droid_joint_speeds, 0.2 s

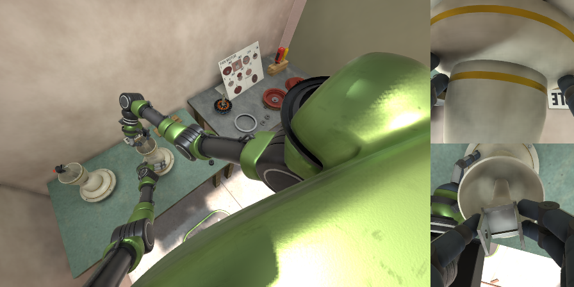R joints -15 42 50 39 -99 83, 657 0 321, 0 -1 -100, 43 -90 1, 30, tips 0 -24 146, 12 22 147, -12 24 147. L joints -20 19 40 -65 -26 -42, 634 24 91, 46 -45 -76, 65 76 -6, 110, tips 0 64 146, 12 -66 146, -12 -60 148. Torso joints 816. Base. Camera 85 -39 1064, 38 -30 -87, -61 -79 0

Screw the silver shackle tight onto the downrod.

[-0.06, -0.48, 0.83, -0.41, 1.02, 1.88, 0.89, 0.000, 0.042, -0.019, 0.000, -0.026, -0.012, 0.000, -0.032, -0.013, 0.00, 0.00, -0.01, 0.00, 0.00, 0.00, 0.25, 0.000, 0.000, 0.000, 0.000, 0.000, 0.000, 0.000, 0.000, 0.000, 0.000, 0.000, 0.000, 0.00]
